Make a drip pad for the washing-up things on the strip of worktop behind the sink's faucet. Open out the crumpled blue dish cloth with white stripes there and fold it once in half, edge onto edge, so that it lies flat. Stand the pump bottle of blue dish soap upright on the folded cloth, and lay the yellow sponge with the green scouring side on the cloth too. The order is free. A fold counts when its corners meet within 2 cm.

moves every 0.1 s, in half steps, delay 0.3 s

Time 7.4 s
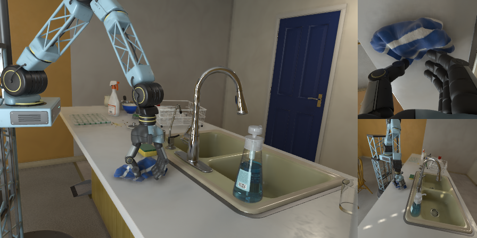C512 R478594470501600500596499527049t500463676i530535679m500535679r470535679e416437515

R506480508501478502500
R504488504500488500500
hold
hold
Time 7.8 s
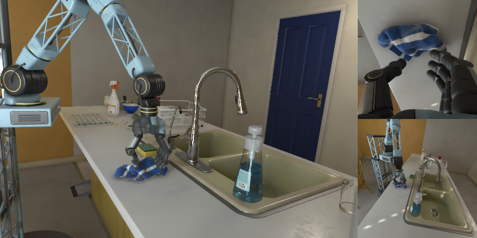C512 R479589472501600500591499541057t500459676i530539679m500539679r470539679e413434515

hold
R498510505500488500500t500498500i500502500m500501500r500501500
R498518510500476500500
R499528507501480502500
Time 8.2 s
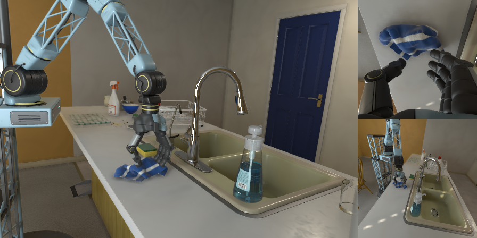C512 R479588472501600500590499544057t500459676i530539679m500539679r470539679e413434515

R502532504
R503536501500504500500
R501534497499508498500
R500532496500510500500
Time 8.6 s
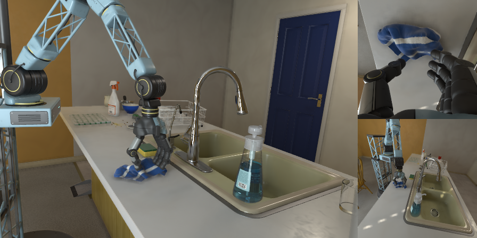C512 R479593474500600501584500554059t500458676i530541678m500540679r470540679e415436513

R500528496500508500500
R501516497
R498506501
hold
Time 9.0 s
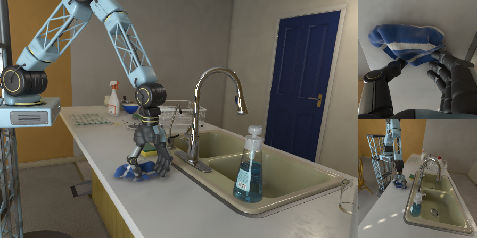C512 R480599473500600501587500549059t500457676i530541678m500540679r470540679e418440512

hold
Ri500499500
R496504496500492500500t500497500i500503500m500504500r500504500
R490504489500480500500t500492500i500508500m500507500r500507500
R484506481500470500500t500487500i500513500m500510500r500510500
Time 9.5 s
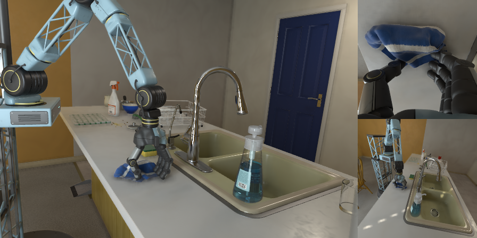C512 R480600473500600501587499549059t500457676i530541678m500540679r470540679e419440512

R480506479500462500500t500483499i500515499m500511499r500511499
R479504477500460500500t500480498i500517499m500512499r500512499
R479504477500460500500t500479498i500517499m500513500r500512500
R479504477500460500500t500479498i500517499m500515500r500512500
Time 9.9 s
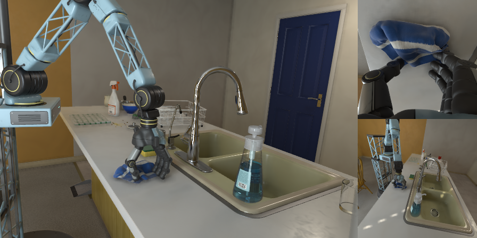C512 R477600471500600501579499561074t500450676i530551678m500547679r470547679e416440507

R479504477498458501500t500487500i500515499m500513500r500512500
R479504477498458501500t500498501i500511499m500510500r500511500
R479504477498460501500t500504502i500505500m500506500r500508500
R478504478498460501500i500498501r500505500
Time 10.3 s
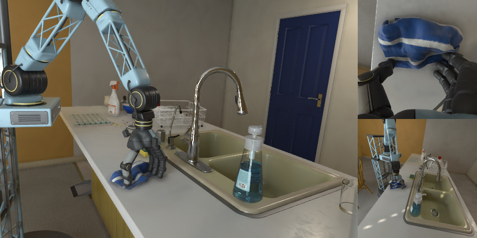C512 R473600466500600502558499581113t500427674i530571677m500564678r470562678e413439500

R479504477500460500500t500504501i500491502r500502500
R479506477500460500500t500504501i500496502m500501500
R480506474500458500500t500509501i500494502m500496501r500496501
R481506476501458502500t500516501i500490502m500491501r500491501
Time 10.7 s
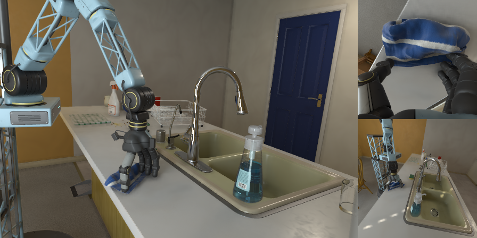C512 R469600461500600500529500596120t500429676i530577677m500572678r470572678e409439494

R481506476500460500500t500523500i500485502m500486501r500486501
R479506477502460499500t500521500i500486502m500488501r500488501
R479506477502458499500t500514500m500493501
R479506477500460500500t500504500i500494501m500498500r500498500
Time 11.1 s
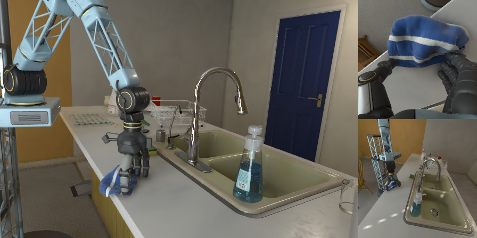C512 R465600456499600500505500600105t500439676i530573678m500567679r470567679e404438488

R481506480500464500500t500496500i500497500m500501499r500501499
R486506485500474500500t500493500
Rt500500499i500491499m500494499r500494499
Rt500500499m500495499r500494499
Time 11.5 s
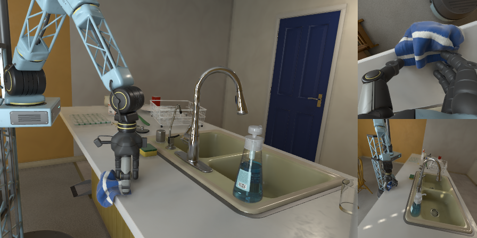C512 R461600451499600501474499597082t500453676i530565679m500559679r470558679e399439482

Rt500499500i500493500r500496500
Rt500501500i500495500m500497500r500497500
hold
Rt500500501
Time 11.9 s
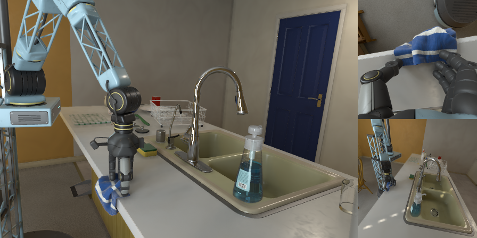C512 R460600450499600501469499595080t500451675i530560678m500555678r470554678e399439480

Ri500496501
Rm500499500r500499500
hold
Ri500497500
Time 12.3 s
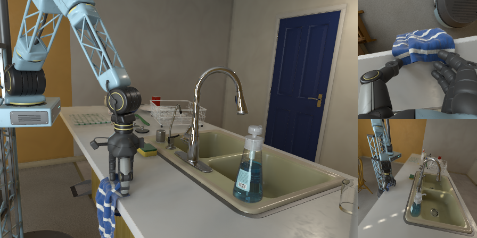C512 R460600450499600501469499595078t500451676i530558677m500553678r470552678e399439481

hold
hold
hold
hold
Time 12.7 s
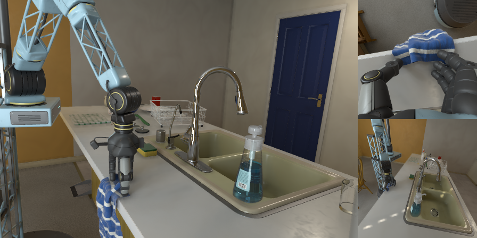C512 R460600450499600501469499595078t500451676i530557678m500552678r470551678e399439481

hold
hold
hold
hold
